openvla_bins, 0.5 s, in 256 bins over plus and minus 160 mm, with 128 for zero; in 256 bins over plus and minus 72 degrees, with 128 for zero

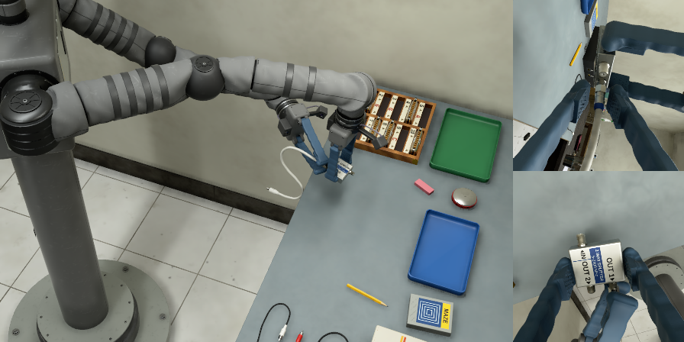R 202 -11 1797, -5 66 75, -56 61 -57, 54. L 158 -16 1807, 42 78 -47, 13 -56 -82, 21. Camera 2241, 2 -67 -74

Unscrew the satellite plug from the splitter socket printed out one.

128 128 128 128 128 128 90 124 127 131 204 178 106 42
